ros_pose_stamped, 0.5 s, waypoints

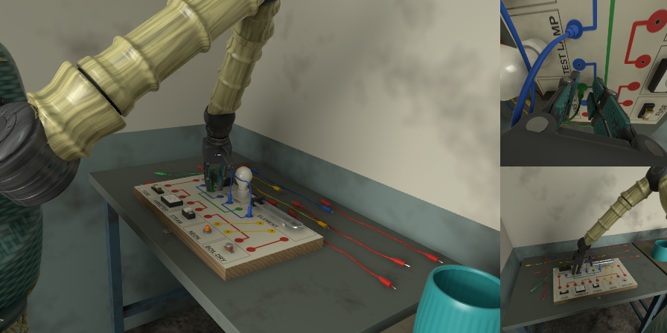R 732 -115 74, 20 19 -96, -70 71 0, 24. Base. Camera -308 -840 566, 82 47 -33, 51 -86 5
pose: {position: {x: 0.7324, y: -0.1149, z: 0.0736}, orientation: {x: -0.376, y: 0.916, z: 0.053, w: 0.128}}
gripper: {position: 0.0243}
base: {forward: 0.0000, left: 0.0000, turn_left: 0.000}

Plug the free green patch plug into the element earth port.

pose: {position: {x: 0.6903, y: -0.1566, z: 0.2198}, orientation: {x: -0.379, y: 0.922, z: -0.029, w: -0.071}}
